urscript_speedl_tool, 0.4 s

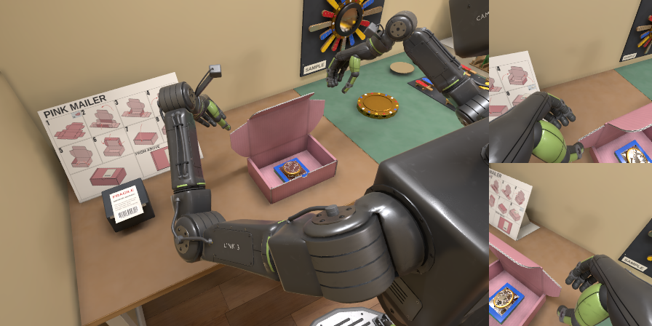R 239 544 866, -30 91 -28, -62 3 78, 36, tips 15 22 124, 21 72 125, 4 72 125, -12 73 122, -28 75 110. L -100 553 735, 52 84 14, 37 -8 -93, 36, tips 15 -22 124, 21 -72 126, 4 -73 125, -12 -73 121, -27 -75 109. Base. Camera 786, -5 70 71, 100 8 0

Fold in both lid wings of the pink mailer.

speedl(in_tool([0.013, 0.062, 0.034, -0.09, 0.33, 0.45]), a=5) # right
rq_move(159) # right
set_thumb([0.000, 0.000, 0.000]) # right
set_index([0.000, 0.000, 0.000]) # right
set_middle([0.000, 0.000, 0.000]) # right
set_ring([0.000, 0.000, 0.000]) # right
set_little([0.000, 0.000, 0.000]) # right
speedl(in_tool([0.010, -0.002, 0.030, -0.02, -0.01, 0.00]), a=5) # left
rq_move(159) # left
set_thumb([0.000, 0.000, 0.000]) # left
set_index([0.000, 0.000, 0.000]) # left
set_middle([0.000, 0.000, 0.000]) # left
set_ring([0.000, 0.000, 0.000]) # left
set_little([0.000, 0.000, 0.000]) # left
set_base([0.000, 0.000, 0.000])
